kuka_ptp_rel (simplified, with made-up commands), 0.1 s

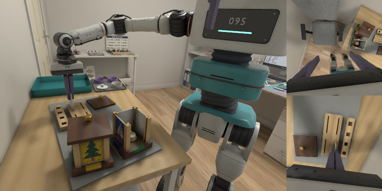R joints 64 80 -78 75 -91 76 -75, 404 -594 89, 0 0 -100, 94 -35 0, 2. L joints 132 16 -103 79 -51 98 -119, 436 60 442, 0 0 -100, 0 -100 0, 128. Torso joints 402. Base. Camera 785 76 428, -76 -50 -40, -57 82 7

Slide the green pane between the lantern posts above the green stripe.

R: PTP_REL {A1 0.27, A2 0.17, A3 0.19, A4 0.22, A5 -0.06, A6 0.45, A7 0.07}
R: GRIP(0.3)
L: PTP_REL {A1 0.01, A2 0.03, A3 0.01, A4 0.05, A5 0.00, A6 -0.01, A7 0.02}
